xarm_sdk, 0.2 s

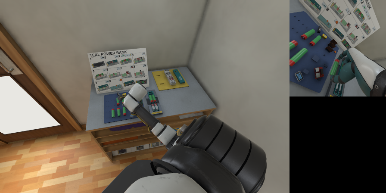R 435 -417 898, -11 -18 -98, 83 -55 1, 40, tips 15 9 125, 15 84 125, 6 45 63, -10 42 56, -22 42 51. Base. Head -46 48. Camera 49 -60 1523, 46 -48 -75, -71 -70 0
arm.set_servo_cartesian([435.5, -416.9, 897.6, 179.5, 12.2, 56.5])
arm.set_gripper_position(354)
arm.move_thumb(15.1, 9.2, 124.5)
arm.move_index(15.5, 83.9, 125.5)
arm.move_middle(6.1, 44.6, 63.1)
arm.move_ring(-10.0, 41.9, 56.5)
arm.move_little(-21.8, 41.7, 51.1)
base.move(0.0, 0.0, 0.0)
head.move(-45.6, 48.0)

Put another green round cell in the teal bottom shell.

arm.set_servo_cartesian([385.3, -457.7, 897.3, 179.7, 12.3, 56.5])
arm.set_gripper_position(219)
arm.move_thumb(15.8, 23.8, 123.4)
arm.move_index(16.4, 69.1, 124.5)
arm.move_ring(-10.0, 42.4, 56.0)
arm.move_little(-21.5, 42.1, 50.6)
base.move(0.1, -0.2, 0.0)
